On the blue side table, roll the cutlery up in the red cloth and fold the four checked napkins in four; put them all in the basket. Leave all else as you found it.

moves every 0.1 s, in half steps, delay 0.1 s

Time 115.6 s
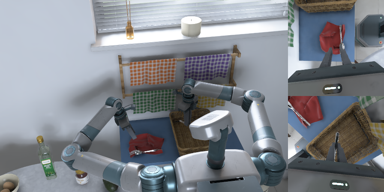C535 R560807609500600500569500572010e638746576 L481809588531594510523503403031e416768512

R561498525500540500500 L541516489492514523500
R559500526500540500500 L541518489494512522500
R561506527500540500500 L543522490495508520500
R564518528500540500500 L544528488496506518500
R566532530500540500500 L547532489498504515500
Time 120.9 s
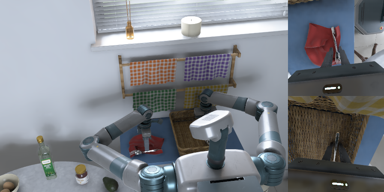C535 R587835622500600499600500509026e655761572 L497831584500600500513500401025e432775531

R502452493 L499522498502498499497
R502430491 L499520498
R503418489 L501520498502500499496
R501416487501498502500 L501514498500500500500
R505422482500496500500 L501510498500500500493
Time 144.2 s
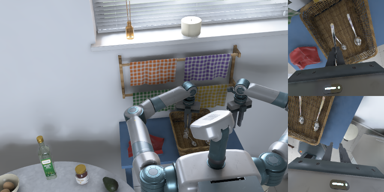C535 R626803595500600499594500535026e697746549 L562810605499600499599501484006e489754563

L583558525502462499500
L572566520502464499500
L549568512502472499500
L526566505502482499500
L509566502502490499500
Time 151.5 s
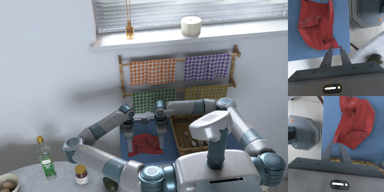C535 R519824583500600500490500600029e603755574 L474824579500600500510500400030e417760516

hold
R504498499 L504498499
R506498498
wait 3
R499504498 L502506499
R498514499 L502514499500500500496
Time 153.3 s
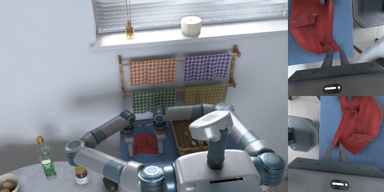C535 R517834583500600500490500600026e602762574 L474835579500600500510500400023e418766516

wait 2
R501502498 L501500498
R502508499 L499504498
R502514499 L499510498502500501500
R502518499 L500512500
R501516498 L502510499
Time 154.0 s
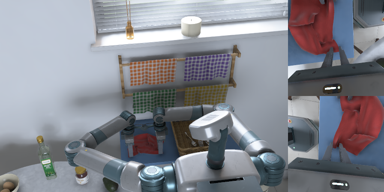C535 R517836583500600500490500600026e601762573 L474836579500600500510500400023e418766516

R501512498 L501508498500500500500
R501506498 L501506498
R501506498 L501506498
R502506499500500500495 L501506498500500500496
R502504499 L502504499
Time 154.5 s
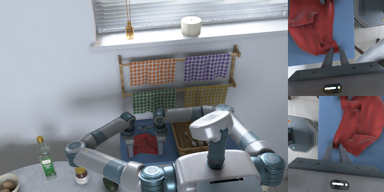C535 R517837583500600500490500600021e601764573 L474837579500600501510501400023e418767516

R502504501500500500495 L502504499500500500490
L501504502
L501502502
hold
R502504501500500500496 L500502500500500500497
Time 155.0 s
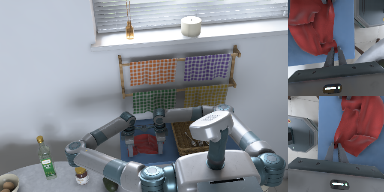C535 R517837583500600500490500600016e601764573 L474837580500600501510501400014e418767516

L502502501
R502502501500500500496 L501502502500500500497
hold
R502502501
L502502499
R501504502500500500497 L502502499500500500497
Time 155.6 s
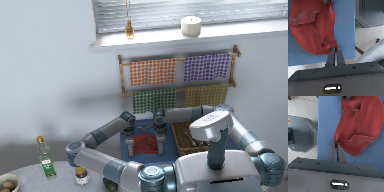C535 R517837584500600500490500600009e601764573 L474837580500600500510500400009e418767516

L502502501
R501502502 L502502501500500500495
R502502501 L501504502
hold
R502504501
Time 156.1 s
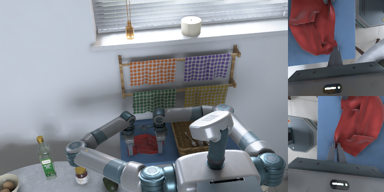C535 R517837584500600500490500600008e601764573 L474837580500600500510500400000e418767516

L502502499
hold
R502502499
hold
L502504499
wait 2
L502500499
L502498499500500500510
L502494499500502500507
L504490501498502501508
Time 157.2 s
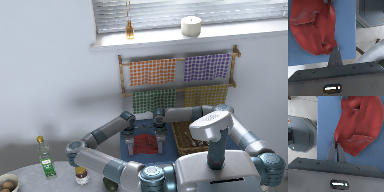C535 R517837584500600500490500600008e601764573 L474837581500600500510500400004e418767516

L504488501
L503490503500500500512
L502494506
L500496506501500502511
L500498508
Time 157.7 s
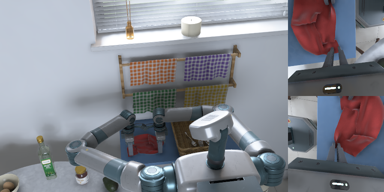C535 R517837584500600500490500600008e601764573 L474836582500600500509500400029e419766517

L501498510500500500505
L501498510
L502498508
hold
hold
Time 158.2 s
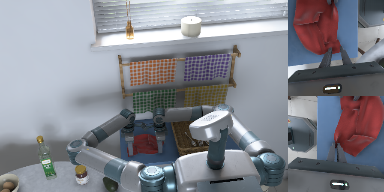C535 R517837584500600500490500600008e601764573 L474836584500600500509500400034e420767519

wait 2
L500502500501500502500
L500506500501498502500
L501508498
L501508498
L501508498
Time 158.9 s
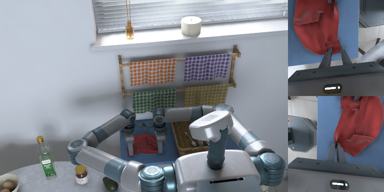C535 R517837584500600500490500600008e601764573 L474837584499600500510500400034e420767519

L502506499
hold
L501506498500500500495
hold
L501504498
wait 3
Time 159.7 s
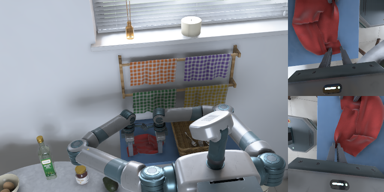C535 R517837584500600500490500600008e601764573 L474837584500600500510500401029e420767519

L502502499500500500495
hold
L502504499500500500496
hold
L501502498500500500495
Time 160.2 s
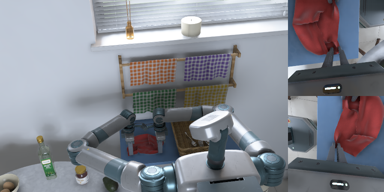C535 R517837584500600500490500600008e601764573 L474837584500600500510500401021e420767519

hold
L501504498500500500495
hold
L501504498501500502497
hold
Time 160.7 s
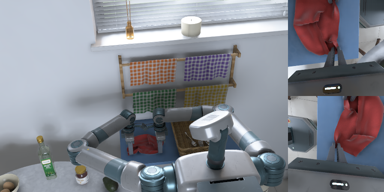C535 R517837584500600500490500600008e601764573 L474837584500600500510500401012e420767519

L501504498500500500497
hold
hold
hold
hold
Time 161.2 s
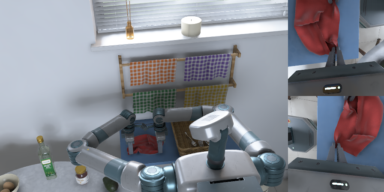C535 R517837584500600500490500600008e601764573 L474837584500600500510500401006e420767519

hold
hold
hold
hold
hold
hold
L501502498
hold
L501504498
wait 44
R502494499 L499494498
R504484501 L499484498
R505468503 L499470498498500501490
R507454504 L499454498
R507446504 L500444500
R508442506 L500442500501502502500
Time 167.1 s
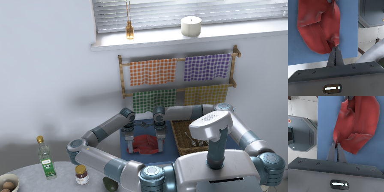C535 R517832585500600500490500600008e602760574 L473832584500600500510500401002e419765519

R509440510502500501500 L501440502
R509438512504500501500 L499438504504500501500
R510434514506500500500 L498434507506500500500
R510430516511500501500e507452502 L496430509511500501500e498484499
R512426520513500501500e509446502 L497424513513500501500e498466501
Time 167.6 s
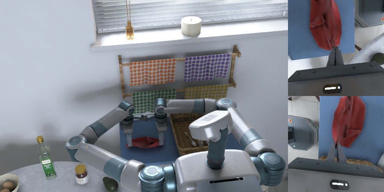C535 R519820588499600502490498599008e604753574 L473820585499600502510502400002e419760519

R512424522513500501500 L496424516513500503500
R511422526513500501500 L497422519513500503500
R512422528513500501500 L496424522513500503500
R508424531515500502500 L496424524513500501500
R508426531515500502500 L497424526515500500500
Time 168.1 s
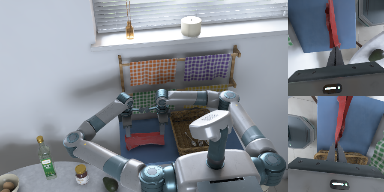C535 R521804593499599512490488599008e606741574 L472804589498599511509512401002e418753519

R507426533517500502500 L496424530517500502500
R506424538517500502500 L495424535518500504500
R505424542517500502500 L495424536518500504500
R504426545517500502500 L496426538517500502500
R504432545517500502500e497458490 L496432540519500501500e506472509
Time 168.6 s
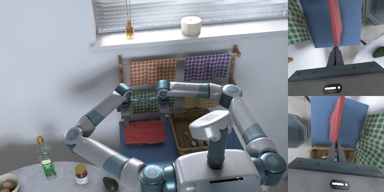C535 R522788601498597523490476597008e607732573 L470789596497597523509523403002e419747520

R501440543517500502500e497460490 L495438543519500501500
R501450543517500502500 L496450540518500504500
R501458541517500502500 L496458540515500502500
R502468539515500502500 L498466538515500502500
R502472539515500500500 L496470538515500502500
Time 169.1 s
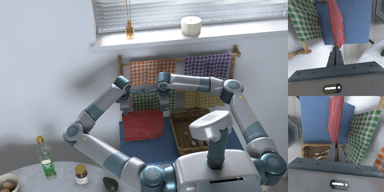C535 R521778610496594534491466594008e607726572 L470778604496594533509533406002e420743521

R502476539513500501500 L496474538513500503500
R500480537513500501500 L495480536513498503500
R500486531511500501500 L498486530
R502492522 L499492521509500502500
R503496512504500501500 L501496510504500501500
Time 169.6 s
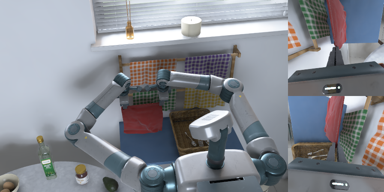C535 R521773619495590543491457590008e606724571 L469773613495591542509542410002e422742523

hold
hold
hold
hold
hold
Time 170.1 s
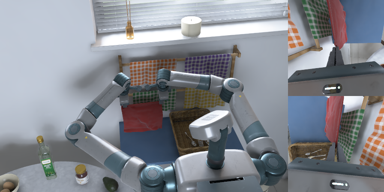C535 R521773620495590544491456589008e606724571 L469773614496590543509544410002e422742523

hold
hold
hold
hold
hold
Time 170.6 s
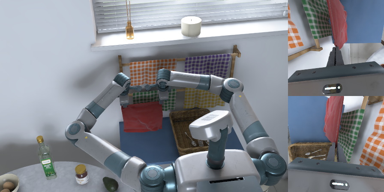C535 R521773620495590544491456589008e606724571 L469773614496590543509544410002e422742523

hold
hold
hold
hold
hold
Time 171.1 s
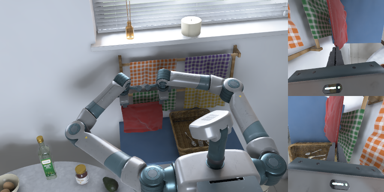C535 R521773620495590544491456589008e606724571 L469773614496590543509544410002e422742523

hold
hold
hold
hold
hold
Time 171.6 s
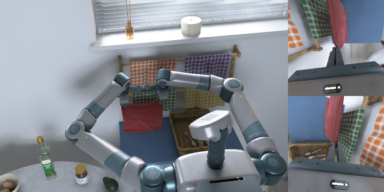C535 R521773620495590544491456589008e606724571 L469773614496590543509544410002e422742523

hold
R503502505 L500498506
R502502514502502499500 L498500517502500501500
R500506525 L499504527
R500510529504502499500 L498508532504500501500
R501514527504502499500 L499510527504500501500
